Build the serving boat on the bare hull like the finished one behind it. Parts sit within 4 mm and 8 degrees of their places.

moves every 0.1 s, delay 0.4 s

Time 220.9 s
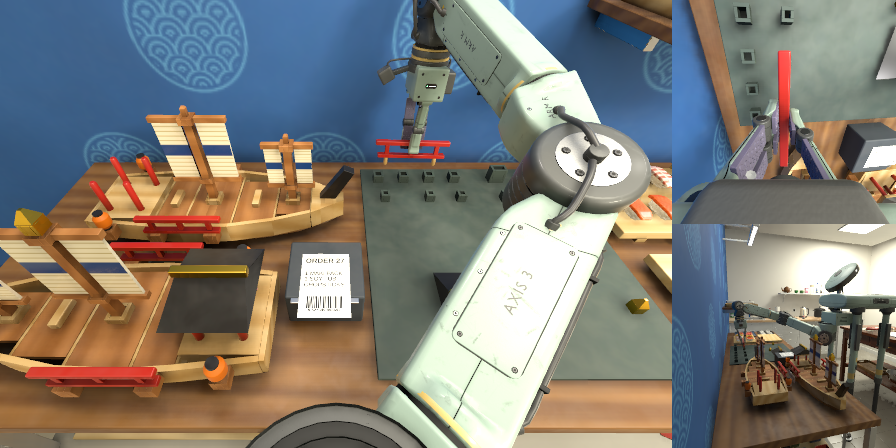C546 R528587393496599488502488401010e550551317 E500546

R435497507502500500500
R436499508504500500500
R436499507506500500500
R436500506507500499500
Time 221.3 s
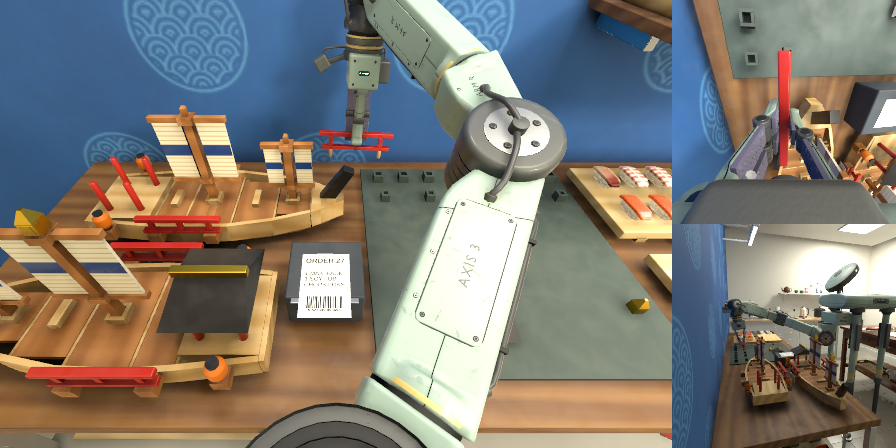C545 R500584395495599484502484401010e534550326 E500546

R434501505507500498500
R435501503506500499500
R436502501506500499500
R441506498505500499500
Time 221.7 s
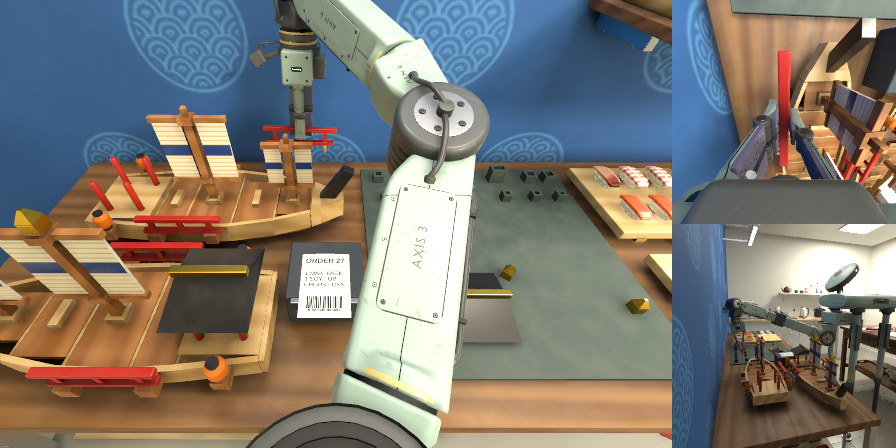C546 R472583398496599490502490400010e518549331 E500546

R446510496504500500500
R462514496502500500500
R477516497501500500500
R490515499
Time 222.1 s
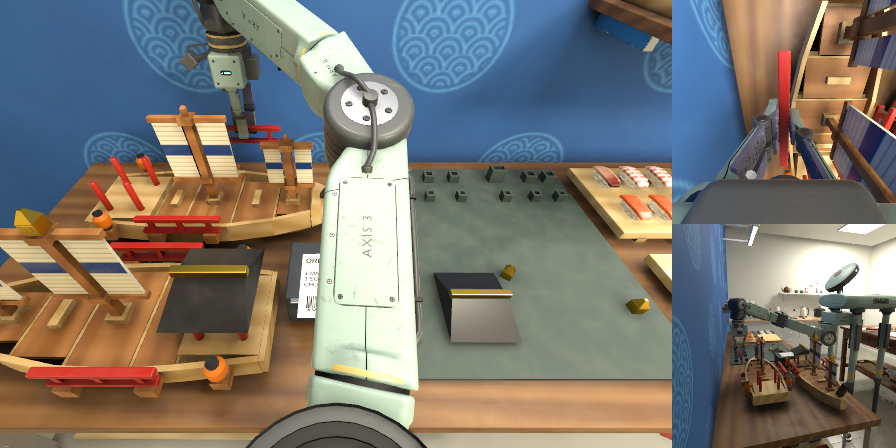C546 R443584398499600499502499400010e499548333 E500546

R495513499
R499507500
R500502500
hold
